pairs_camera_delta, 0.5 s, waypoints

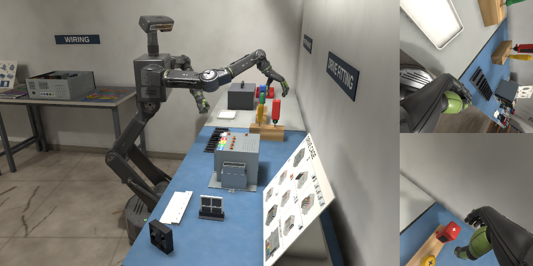R 406 -210 1623, 2 93 37, 98 5 -17, 64, tips 15 8 125, 21 86 125, 4 88 125, -13 88 122, -28 90 109. L 32 -162 1950, -6 33 -94, -55 -80 -24, 0, tips 15 -44 124, 21 -54 126, 4 -51 125, -13 -51 121, -28 -53 109. Base. Camera 676, -3 -93 -37

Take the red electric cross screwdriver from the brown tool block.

R: position x=+8 y=+4 z=+3 rotation rx=+0.0 ry=+1.7 rz=+0.0 grip=+2 thumb thumb_x=+0 thumb_y=-2 thumb_z=+0 index index_x=+0 index_y=+1 index_z=+0 middle middle_x=+0 middle_y=-1 middle_z=+0 ring ring_x=+0 ring_y=+0 ring_z=+0 little little_x=+0 little_y=+0 little_z=+0 | L: position x=-1 y=+0 z=+0 rotation rx=+0.1 ry=+0.0 rz=+0.0 thumb thumb_x=+0 thumb_y=-4 thumb_z=-1 index index_x=+0 index_y=+3 index_z=-1 middle middle_x=+0 middle_y=+1 middle_z=+0 ring ring_x=+0 ring_y=+0 ring_z=+0 little little_x=+0 little_y=+0 little_z=+0 | base forward=+0 left=+0 turn_left=+0.0
